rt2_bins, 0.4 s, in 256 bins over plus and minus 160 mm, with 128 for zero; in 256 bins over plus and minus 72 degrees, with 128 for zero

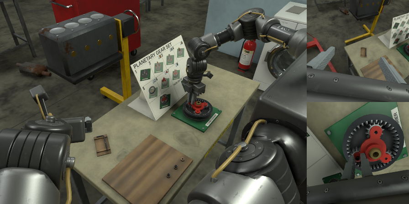R 535 -270 68, 0 0 -100, -99 16 0, 15. L 491 382 403, 72 -40 -56, -53 -84 -8, 110. Base. Camera 45 527 821, 53 -56 -64, -72 -69 1

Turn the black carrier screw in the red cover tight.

0 129 128 128 128 128 210 221 128 128 128 128 128 128 0 128 128 128
